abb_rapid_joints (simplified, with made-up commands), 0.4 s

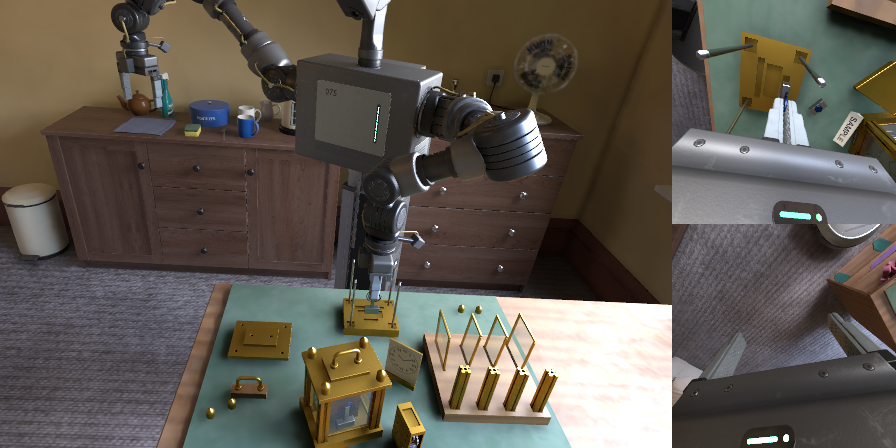R joints 4 131 -3 112 -74 38 115, 334 -554 407, 0 0 -100, 0 100 0, 110. L joints 105 31 -126 128 -60 -6 122, 403 232 121, 0 0 -100, 87 50 0, 5. Torso joints 752. Base. Camera 1179 514 765, -77 -39 -50, -49 87 7
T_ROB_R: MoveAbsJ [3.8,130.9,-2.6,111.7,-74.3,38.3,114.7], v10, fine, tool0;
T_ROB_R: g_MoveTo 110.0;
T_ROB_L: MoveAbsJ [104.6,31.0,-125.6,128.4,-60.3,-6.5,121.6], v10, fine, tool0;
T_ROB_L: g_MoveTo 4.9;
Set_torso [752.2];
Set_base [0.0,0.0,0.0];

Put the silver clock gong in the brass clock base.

T_ROB_R: MoveAbsJ [3.8,131.0,-2.7,111.5,-74.4,38.4,114.5], v10, fine, tool0;
T_ROB_L: MoveAbsJ [101.3,31.4,-124.1,127.3,-61.6,-8.5,120.8], v40, fine, tool0;
T_ROB_L: g_MoveTo 0.5;
Set_torso [750.9];
